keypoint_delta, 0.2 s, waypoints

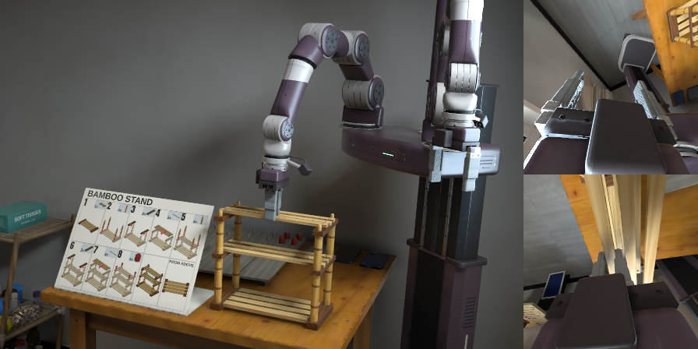R 46 421 1611, -2 100 -2, 37 3 93, 17. L 432 269 1393, 0 100 -1, -45 1 89, 94. Base. Camera 695, 1 19 98, 100 -5 0

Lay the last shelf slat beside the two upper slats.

R500504500506500516494499484 L500500500 B500500500
